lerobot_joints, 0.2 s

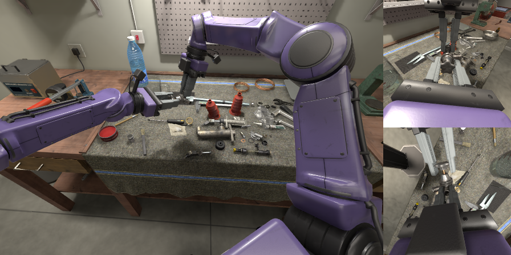R joints 138 24 22 64 137 99 54, 591 -261 1114, -6 34 -94, 99 16 0, 14. L joints 115 4 58 72 33 -27 89, 582 -202 1105, 17 -93 -34, -98 -13 -13, 33. Torso joints 741. Camera 122 -38 1458, 62 -32 -72, -47 -88 0
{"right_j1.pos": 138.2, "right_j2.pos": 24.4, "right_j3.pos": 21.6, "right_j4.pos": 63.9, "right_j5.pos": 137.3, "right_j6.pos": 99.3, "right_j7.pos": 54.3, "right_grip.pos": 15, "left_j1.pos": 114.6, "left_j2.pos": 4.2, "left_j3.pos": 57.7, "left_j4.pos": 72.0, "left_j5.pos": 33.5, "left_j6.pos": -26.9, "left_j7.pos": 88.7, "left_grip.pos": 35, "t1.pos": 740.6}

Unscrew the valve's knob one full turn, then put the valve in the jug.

{"right_j1.pos": 138.4, "right_j2.pos": 24.3, "right_j3.pos": 21.7, "right_j4.pos": 63.9, "right_j5.pos": 137.2, "right_j6.pos": 99.6, "right_j7.pos": 53.8, "right_grip.pos": 0, "left_j1.pos": 118.0, "left_j2.pos": 1.7, "left_j3.pos": 52.8, "left_j4.pos": 71.7, "left_j5.pos": 44.0, "left_j6.pos": -29.4, "left_j7.pos": 119.8, "left_grip.pos": 0, "t1.pos": 739.4}
